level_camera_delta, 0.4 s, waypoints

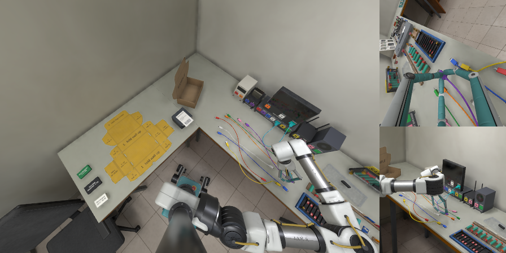R 616 848 -12, 53 69 -49, -50 72 48, 6, tips 0 -5 196, 11 1 198, -13 3 198. Base. Camera 929, -1 93 37, 100 1 0

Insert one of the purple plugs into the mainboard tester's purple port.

R475500488499500501494t500502499i488499496m512498496 B500500500
